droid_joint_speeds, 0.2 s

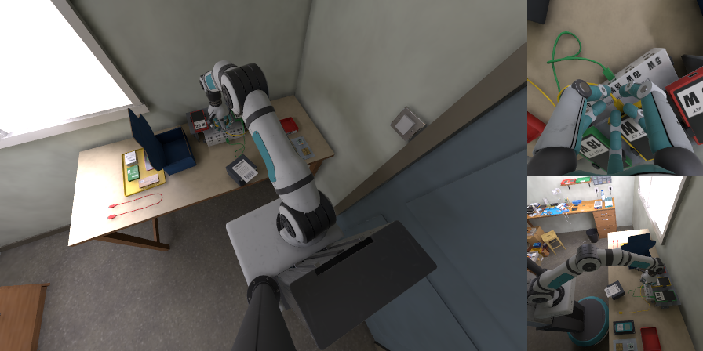R joints -4 55 68 1 60 9, 713 55 960, -6 1 -100, 99 -9 -6, 31, tips 0 -24 146, 22 -7 147, 11 20 143, -13 20 144, -22 -8 146. Torso joints 766. Base. Camera -3 159 1692, 42 -21 -89, -44 -90 0

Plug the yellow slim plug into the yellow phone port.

[0.00, -0.07, 0.14, 0.02, -0.03, -0.01, 0.75, 0.000, 0.000, 0.000, 0.000, 0.000, 0.000, 0.004, 0.006, 0.005, -0.003, 0.004, 0.007, 0.000, 0.000, 0.000, 0.000, 0.000, 0.000, 0.00]
